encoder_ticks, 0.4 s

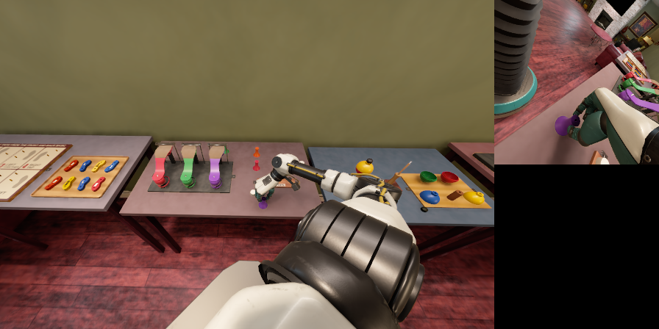R joints -15 59 95 94 -63 -75, 309 -421 56, 0 0 -100, 41 91 0, 9, tips 15 29 124, 15 63 126, 6 44 74, -10 40 66, -21 39 59. Torso joints 434. Base. Head -44 46. Camera 49 -62 758, 50 -48 -73, -69 -72 0
1874,2716,3123,3120,1330,1195,9,15,29,124,15,63,126,6,44,74,-10,40,66,-21,39,59,434,0,0,2048,1548,2575

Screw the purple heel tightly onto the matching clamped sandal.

1874,2716,3123,3120,1330,1195,0,17,49,118,18,43,119,6,44,71,-10,40,63,-20,39,56,434,0,0,2048,1549,2575
